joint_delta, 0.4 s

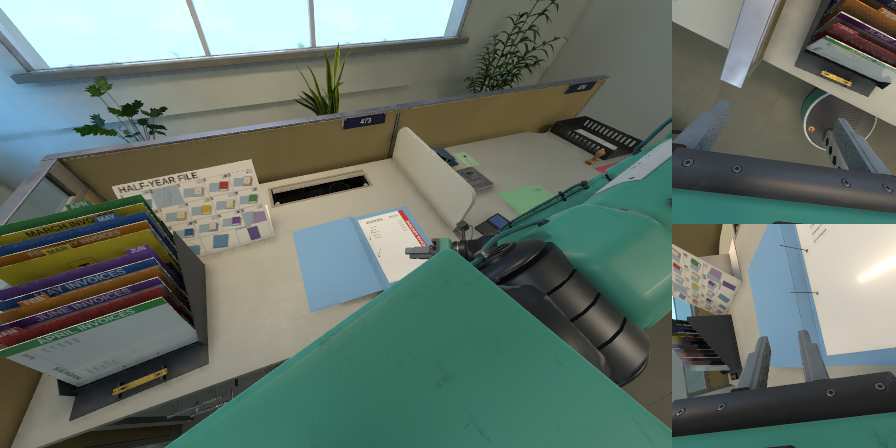R joints 16 105 -89 122 63 36 -116, 299 -452 122, 70 49 -52, -22 -54 -81, 30. L joints -13 110 19 101 110 -92 17, 481 537 434, 0 0 -100, 0 -100 0, 110. Torso joints 683. Base. Head -34 50. Camera 116 -43 719, 53 -36 -77, -56 -83 0

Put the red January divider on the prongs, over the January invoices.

R517465597519374415500500 B500500500
